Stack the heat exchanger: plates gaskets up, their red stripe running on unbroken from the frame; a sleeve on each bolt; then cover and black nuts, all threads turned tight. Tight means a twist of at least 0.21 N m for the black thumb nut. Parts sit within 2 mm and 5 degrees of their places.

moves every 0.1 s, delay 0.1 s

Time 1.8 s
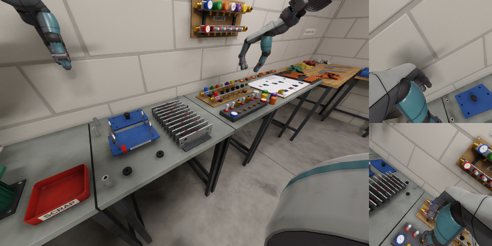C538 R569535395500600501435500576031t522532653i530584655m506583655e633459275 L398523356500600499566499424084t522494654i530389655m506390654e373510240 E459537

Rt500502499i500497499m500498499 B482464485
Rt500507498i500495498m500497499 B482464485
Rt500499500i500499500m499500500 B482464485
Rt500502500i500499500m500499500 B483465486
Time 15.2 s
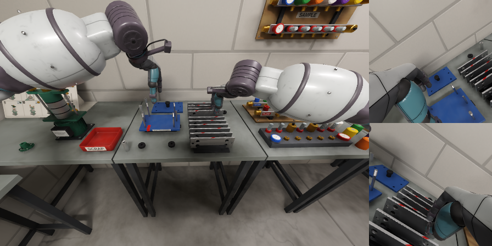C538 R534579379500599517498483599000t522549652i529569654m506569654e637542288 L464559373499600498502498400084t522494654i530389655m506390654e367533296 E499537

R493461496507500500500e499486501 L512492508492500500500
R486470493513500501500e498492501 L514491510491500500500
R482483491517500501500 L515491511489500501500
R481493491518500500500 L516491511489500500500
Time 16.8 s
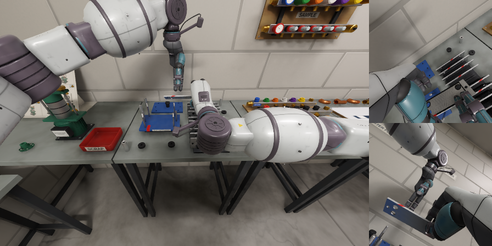C538 R505559369498543590499410543000t522549652i529569654m506569653e622559300 L488554380499585447503447415084t522494654i530389655m506390654e403522316 E499537

R496499499505500500500 L502504497
L501502499
hold
hold
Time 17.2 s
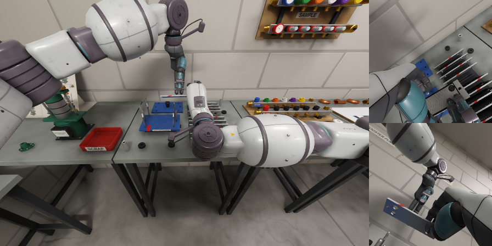C538 R503558369498538593499407538000t522549652i529568654m506569653e621560301 L489556379499585448503448415084t522494654i530389655m506390654e402523316 E499537

L501507496501501498500m500502500
L502513493502502497500t500497500i500503500m500505500
L500513493502502497500t500494500i500507500m500508500
L501509494t500491500i500510500m500510500
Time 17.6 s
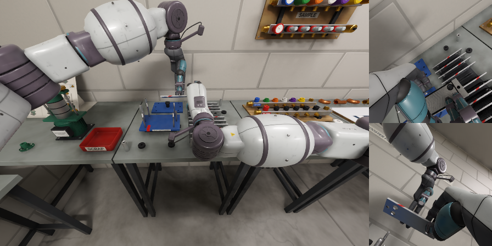C538 R503559369498538593499407538000t522549652i529568654m506569653e621560301 L489560377500586449500449414080t522493654i530391655m506393654e399527315 E499537

L501506497501501499500t500491500i500510500m500511500
Lt500491500i500510500m500510500
Lt500491500i500505500m500505500
Lt499493500i500505500m499500500
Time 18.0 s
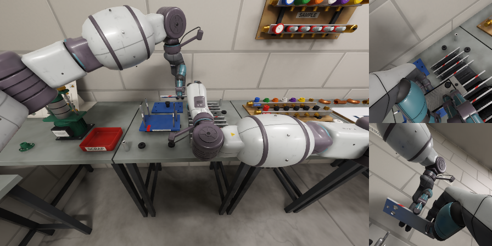C538 R503558369498538593499407538000t522549652i529568654m506569653e621560301 L490562376501587450498450413059t522483654i530403655m506405655e398528315 E499537

Lt500498499i500504499m500502499
Lt501489498i500511498m500507498
Lt502478496i500517497m501511498
Lt502474495i500517497m500510498
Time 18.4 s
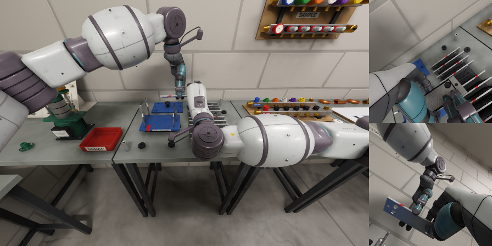C538 R503558369498538593499407538000t522549652i529568654m506569653e621560301 L490562376501587450498450413054t522481653i530406655m506406654e398528315 E499537

Lt502472494i500519496m500512497
Lt501474495i500518497m500511498
Rt502508498i500494498m500497499 Lt501478496i500516497m500510498
Rt501503499i500498499m500499499 Lt501479496i500515497
R500500499t500499500i500501500m500501500 Lt501481497i500513498m500509498
Lt501483497i500512498m501508498
R500499499t500499500i500501500m500501500 Lt501484497i500511498m501507498
